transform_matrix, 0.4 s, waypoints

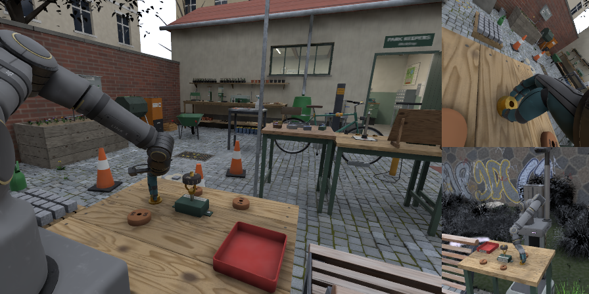R 517 147 27, 0 0 -100, 68 73 0, 29, tips 14 19 104, 19 60 105, 3 62 105. Base. Camera 0 -298 361, 90 36 -25, 38 -92 2
matrix: -0.734 0.679 -0.002 0.517 0.679 0.734 0.003 0.147 0.003 0.001 -1.000 0.027; gripper: 0.029; thumb: 0.014 0.019 0.104; index: 0.019 0.060 0.105; middle: 0.003 0.062 0.105
base: 0.000 0.000 0.000

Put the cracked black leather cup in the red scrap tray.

matrix: -0.302 0.953 -0.028 0.518 0.947 0.303 0.101 0.132 0.105 0.004 -0.994 0.105; gripper: 0.069; thumb: 0.013 -0.002 0.105; index: 0.018 0.080 0.106; middle: 0.003 0.081 0.105
